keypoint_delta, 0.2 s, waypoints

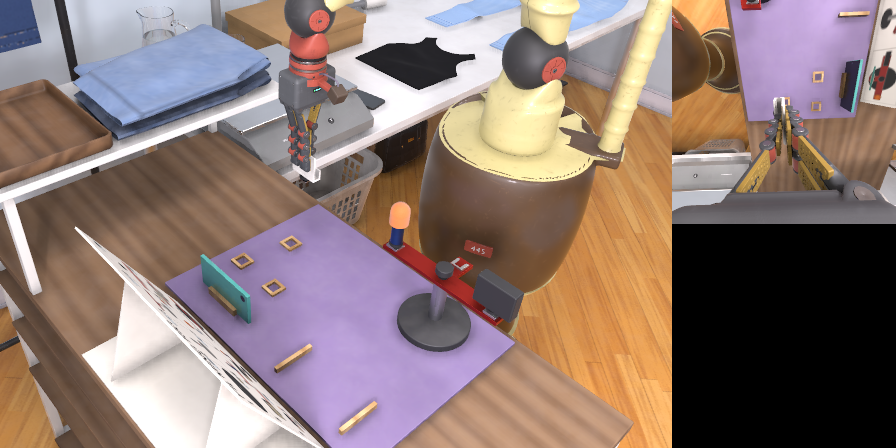R -25 682 1048, -1 100 0, -73 -1 -69, 3. Camera 1741, 3 62 78, 100 -5 0

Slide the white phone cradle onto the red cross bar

R534464482500499496506499503
